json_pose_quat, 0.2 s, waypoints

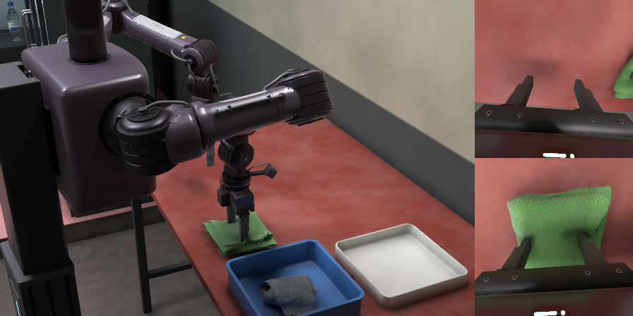R 366 -14 826, 1 1 -100, -16 -99 -1, 75. L 408 224 912, 0 0 -100, -15 -99 0, 67. Base. Camera -292 -1148 1693, 45 77 -46, 86 -51 -2
{"right": {"position": [0.366, -0.014, 0.826], "rotation": [0.007, -0.997, 0.079, -0.003], "gripper": 0.075}, "left": {"position": [0.408, 0.224, 0.912], "rotation": [0.000, -0.997, 0.077, 0.001], "gripper": 0.067}, "base": [0.000, 0.000, 0.000]}

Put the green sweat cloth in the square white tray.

{"right": {"position": [0.366, -0.015, 0.822], "rotation": [0.000, -0.997, 0.079, 0.001], "gripper": 0.065}}
